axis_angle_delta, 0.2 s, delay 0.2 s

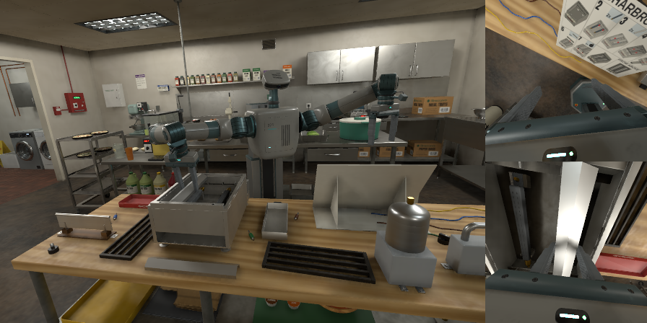R 403 -570 179, -22 12 -97, -49 -87 0, 54. L 547 317 311, 0 0 -100, 10 -99 -1, 128. Base. Camera 1389 -623 553, -92 28 -27, 31 95 -6

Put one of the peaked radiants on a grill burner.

right position: 0.0 0.0 -2.1; gripper: 4.4
left position: 0.0 0.0 0.0
base: 0.0 0.0 0.0
